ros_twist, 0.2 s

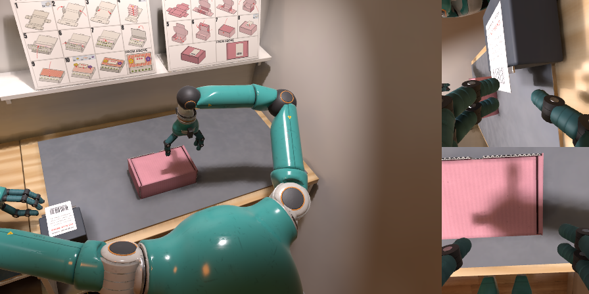R 475 -76 187, 8 -1 -100, 1 -100 1, 93, tips 0 -57 145, 12 54 147, -12 54 147. L 469 416 91, -31 -83 -47, 16 44 -88, 33, tips 0 26 145, 12 -25 146, -12 -25 146. Base. Camera -293 276 1024, 60 -40 -69, -44 -89 13

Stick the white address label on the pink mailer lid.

right_twist: {linear: {x: -0.003, y: -0.003, z: 0.001}, angular: {x: 0.00, y: 0.00, z: 0.00}}
right_gripper: {position: 0.088}
right_thumb: {thumb_x: 0.000, thumb_y: 0.000, thumb_z: 0.000}
right_index: {index_x: 0.000, index_y: -0.010, index_z: -0.001}
right_middle: {middle_x: 0.000, middle_y: -0.017, middle_z: 0.001}
left_twist: {linear: {x: -0.006, y: -0.033, z: -0.006}, angular: {x: 0.00, y: 0.00, z: 0.02}}
left_gripper: {position: 0.027}
left_thumb: {thumb_x: 0.000, thumb_y: -0.020, thumb_z: 0.000}
left_index: {index_x: 0.000, index_y: 0.023, index_z: -0.002}
left_middle: {middle_x: 0.000, middle_y: 0.019, middle_z: 0.000}
cmd_vel: {linear: {x: 0.000, y: 0.000}, angular: {z: 0.00}}
